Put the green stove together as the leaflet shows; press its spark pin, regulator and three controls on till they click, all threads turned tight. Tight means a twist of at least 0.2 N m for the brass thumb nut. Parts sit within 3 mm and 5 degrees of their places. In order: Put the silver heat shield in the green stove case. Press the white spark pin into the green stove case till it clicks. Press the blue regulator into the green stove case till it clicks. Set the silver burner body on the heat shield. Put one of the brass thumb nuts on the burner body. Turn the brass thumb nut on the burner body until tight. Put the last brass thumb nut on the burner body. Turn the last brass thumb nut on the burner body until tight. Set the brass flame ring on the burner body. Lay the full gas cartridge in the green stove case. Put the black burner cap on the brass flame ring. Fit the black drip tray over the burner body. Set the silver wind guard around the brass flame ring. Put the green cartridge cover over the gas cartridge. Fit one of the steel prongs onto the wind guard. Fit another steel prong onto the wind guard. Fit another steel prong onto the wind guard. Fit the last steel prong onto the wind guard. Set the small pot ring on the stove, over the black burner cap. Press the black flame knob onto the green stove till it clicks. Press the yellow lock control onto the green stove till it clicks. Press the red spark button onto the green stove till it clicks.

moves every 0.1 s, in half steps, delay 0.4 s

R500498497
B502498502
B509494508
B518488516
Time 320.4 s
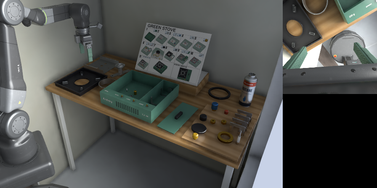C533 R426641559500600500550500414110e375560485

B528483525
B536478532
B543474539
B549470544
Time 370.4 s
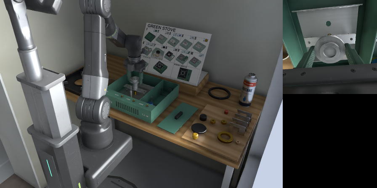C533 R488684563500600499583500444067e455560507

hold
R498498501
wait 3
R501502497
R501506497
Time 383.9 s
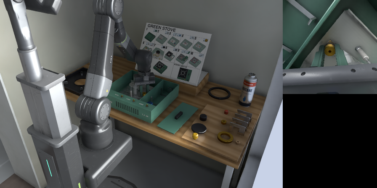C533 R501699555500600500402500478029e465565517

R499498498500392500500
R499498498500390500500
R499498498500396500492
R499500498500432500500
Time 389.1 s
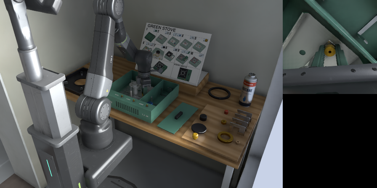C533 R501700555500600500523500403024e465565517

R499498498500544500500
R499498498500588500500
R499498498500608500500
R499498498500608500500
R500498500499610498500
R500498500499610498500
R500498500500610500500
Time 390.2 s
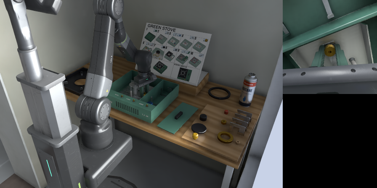C533 R501700555500600500412500453024e465565517

R500498500500416500500
R499500498500394500500
R499500498500392500500
R499500498500392500500
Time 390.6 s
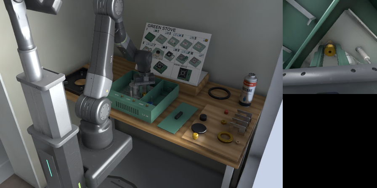C533 R501699555500600500404500471029e465565517

R499498498500390500500
R499498498500390500500
R499498498500398500492
R500500500500432500500
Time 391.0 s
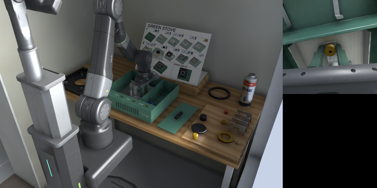C533 R501700555500600500452500412029e465565517

R500500500500476500500
R499500498500534500500
R499498498500582500500
R499498498500606500500
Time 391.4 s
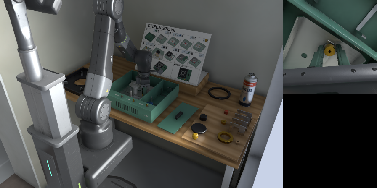C533 R501699555500600500519500402029e465565517

R499498498500610500496
R500498500500610500500
R500498500500610500500
R500498500500610500500
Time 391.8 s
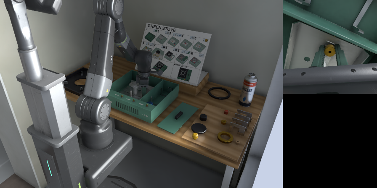C533 R501700555500600500473500404024e465565517

R500498500500602500510
R500498500500568500505
R500498500500524500500
R501498502500464500500
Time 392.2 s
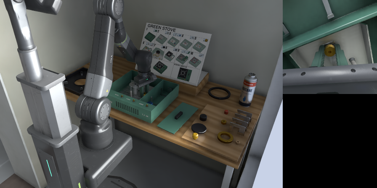C533 R501700555500600500412500453024e465565517

R501498502500416500500
R501498502502394499500
R500498500502388499500
R500498500500388500500
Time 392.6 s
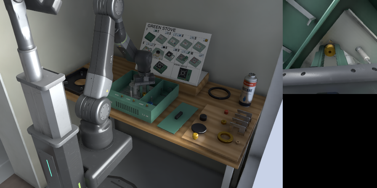C533 R501700555500600500404500471024e465565517

R499500498500390500500
R500500500500390500500
R499500498500398500492
R499498498500432500500
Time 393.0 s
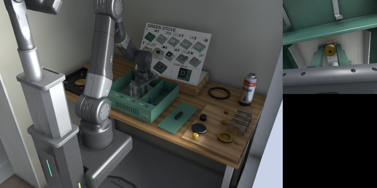C533 R501699555500600500453500412029e465565517

R499498498500476500500
R499500498500534500500
R499500498500582500496
R499500498500606500500
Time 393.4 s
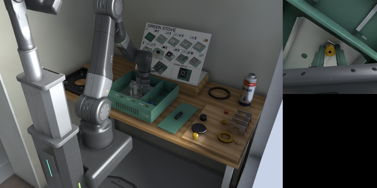C533 R501700555500600500519500402024e465565517

R499500498500610500500
R498500501500610500500
R498500501500608500500
R498500501500608500500
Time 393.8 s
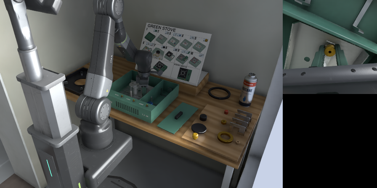C533 R501700555500600500472500404024e465565517

R500498500500602500510
R500498500500570500505
R500498500500524500500
R500498500500464500500
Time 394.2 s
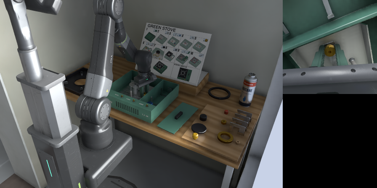C533 R501700555500600500412500453024e465565517

R500500500500418500500
R500500500500396500500
R499500498500390500500
R499498498501390502500
